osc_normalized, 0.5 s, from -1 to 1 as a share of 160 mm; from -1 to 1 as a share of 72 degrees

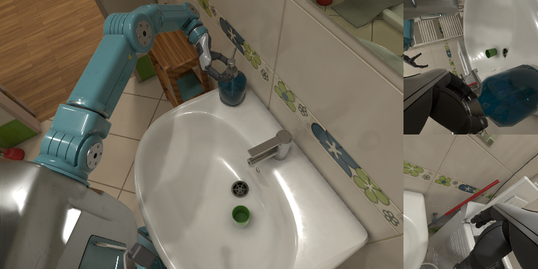R 433 32 1245, 0 0 -100, 100 0 0, 96, tips 15 -12 123, 21 106 124, 4 106 125. L 269 678 1011, 85 3 -52, -5 100 -2, 34, tips 18 -20 125, 22 -70 126, 5 -69 125. Camera 440 112 1712, -24 41 -88, 95 29 -13

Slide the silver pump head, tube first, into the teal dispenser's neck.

[0.000, 0.000, 0.000, 0.000, 0.000, 0.000, -1.00, 0.000, 0.000, 0.000, 0.000, 0.000, 0.000, 0.000, 0.000, 0.000, 0.000, 0.000, 0.000, 0.000, 0.000, 0.000, -0.02, -0.017, 0.032, 0.001, -0.004, -0.069, -0.004, -0.002, -0.066, -0.003]
